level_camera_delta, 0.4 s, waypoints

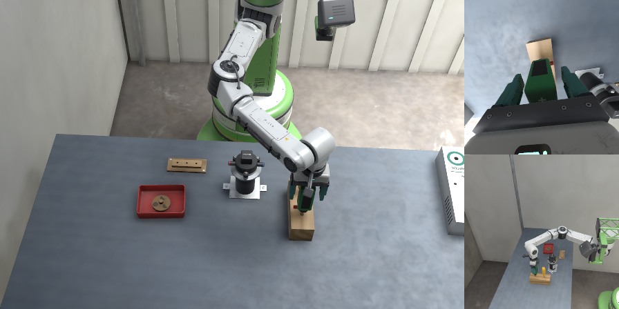R 239 1307 892, 0 100 0, -100 0 3, 76. Base. Camera 2344, 1 78 62, 100 -2 0

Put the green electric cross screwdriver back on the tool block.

R499423502483500496500 B500500500
